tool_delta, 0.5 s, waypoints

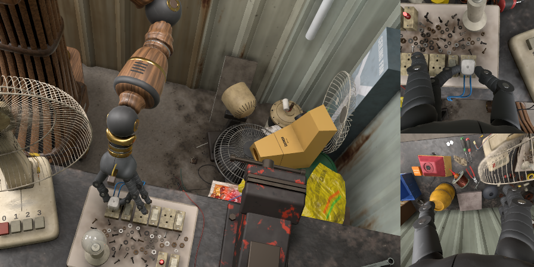R -586 706 384, 0 100 0, 99 0 -17, 126, tips 0 -75 145, 23 74 147, 0 74 147, -23 74 147. L -71 1185 432, -6 84 -53, -98 6 19, 23, tips 0 22 145, 23 -86 142, 0 -19 146, -23 -86 142. Camera 2109, 11 87 47, 99 -13 0

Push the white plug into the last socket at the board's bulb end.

R500500500 L496501507501500500485t500492497i500497498m500512495r500497498
